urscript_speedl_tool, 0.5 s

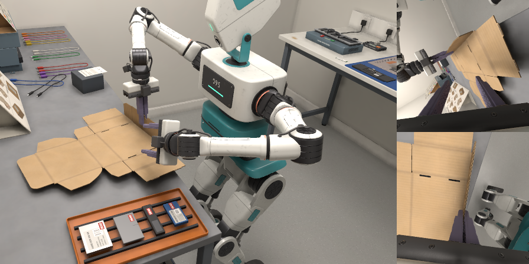R -160 764 1251, 5 100 -8, 80 0 59, 3. L -115 674 996, -52 44 73, -1 85 -52, 70. Base. Camera 1708, 4 54 84, 100 -8 0

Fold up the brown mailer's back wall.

speedl(in_tool([0.047, 0.061, -0.070, -0.04, -0.27, -0.28]), a=5) # right
rq_move(255) # right
speedl(in_tool([-0.023, 0.051, -0.022, 0.29, -0.23, -0.64]), a=5) # left
rq_move(115) # left
set_base([0.000, 0.000, 0.000])
